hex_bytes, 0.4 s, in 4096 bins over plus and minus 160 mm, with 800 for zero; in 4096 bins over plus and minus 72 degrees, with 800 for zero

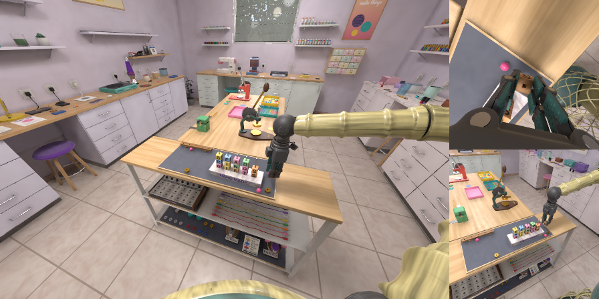R 222 484 498, 0 100 0, -2 0 -100, 27. Base. Head -12 36. Camera 578, 0 59 81, 100 0 0

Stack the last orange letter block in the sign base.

60E7673DE7FD8068E8FF2800800800800800
